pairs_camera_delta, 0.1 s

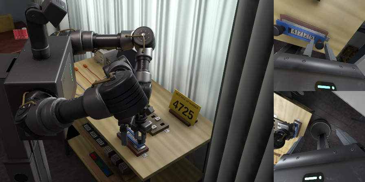R -32 153 1205, 0 81 59, -22 58 -79, 110. L 14 228 1524, 0 81 59, 69 42 -58, 37. Base. Camera 1164, 0 -81 -59

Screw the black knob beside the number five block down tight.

R: position x=+0 y=+0 z=+0 | L: position x=+0 y=+0 z=+0 rotation rx=+0.1 ry=-24.3 rz=-17.6 | base forward=+0 left=+0 turn_left=+0.0
